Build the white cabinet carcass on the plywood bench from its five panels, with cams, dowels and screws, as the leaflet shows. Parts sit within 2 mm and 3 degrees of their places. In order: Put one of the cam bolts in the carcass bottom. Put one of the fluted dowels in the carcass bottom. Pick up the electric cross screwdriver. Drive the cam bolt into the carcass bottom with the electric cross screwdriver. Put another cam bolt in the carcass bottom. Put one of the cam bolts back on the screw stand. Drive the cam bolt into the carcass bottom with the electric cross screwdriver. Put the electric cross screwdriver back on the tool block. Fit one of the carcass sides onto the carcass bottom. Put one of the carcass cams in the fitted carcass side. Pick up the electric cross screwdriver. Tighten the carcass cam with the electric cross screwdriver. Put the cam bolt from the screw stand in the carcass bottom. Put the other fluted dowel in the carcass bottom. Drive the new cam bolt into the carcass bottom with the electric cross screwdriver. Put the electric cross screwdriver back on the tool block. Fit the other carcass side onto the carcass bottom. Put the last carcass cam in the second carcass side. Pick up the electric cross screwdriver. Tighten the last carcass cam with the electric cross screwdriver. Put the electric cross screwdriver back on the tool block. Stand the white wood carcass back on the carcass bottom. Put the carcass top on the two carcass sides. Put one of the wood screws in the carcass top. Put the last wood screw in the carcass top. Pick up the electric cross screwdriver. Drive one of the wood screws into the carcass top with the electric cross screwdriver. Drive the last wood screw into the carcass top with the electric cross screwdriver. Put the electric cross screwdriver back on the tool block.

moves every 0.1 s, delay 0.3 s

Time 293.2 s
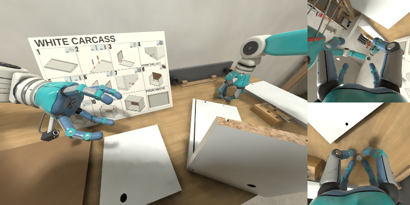C541 R586578344500600500509500600028t500479623i521500623m500521623r479500623e608498279 L477542285595528488475594521086t500550623i549500623m500450623r450500623e371487265 E502542

hold
Rt500505500i494500500m500495500r505500500
Rt500505500i494500500m500494500r506500500
Rt500505500i494500500m500495500r505500500
Rt500505500i494500500m500494500r506500500
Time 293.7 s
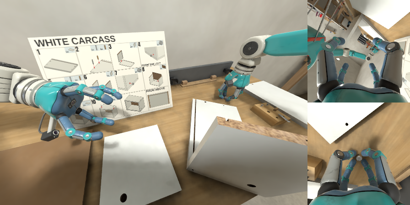C541 R586578344500600500509500600020t500484623i517500624m500517623r483500623e608499279 L477542285595528488475594521086t500550623i549500623m500450623r450500623e371487265 E502542

Rt500505500i494500499m500494499r506500499
Rt500502499i496500498m500496498r504500498
Rt500505497i491500495m500491495r509500495
Rt500506496i490500494m500490494r510500494
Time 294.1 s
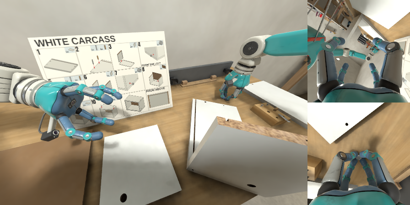C541 R586578344500600500509500600012t500488624i512500624m500513624r487500624e608499279 L477542285595528488475594521086t500550623i549500623m500450623r450500623e371487265 E502542

Rm500491495r509500495
Ri491500495
Rt500505497
hold
hold
